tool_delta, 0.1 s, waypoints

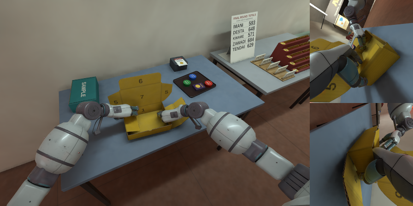R 62 725 582, -20 68 70, -96 2 -29, 0, tips 18 48 152, 25 65 153, 6 65 153. L -157 678 537, 6 86 50, -96 19 -20, 58, tips 21 -20 153, 29 -99 154, 6 -97 154. Base. Head -10 47. Camera 751, 0 73 68, 100 0 0

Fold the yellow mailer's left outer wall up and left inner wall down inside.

R504498505500501500500t508535484i504480490m500489495 L505504517488494502483t500496500i501505500m500502500 B500500500 E501502
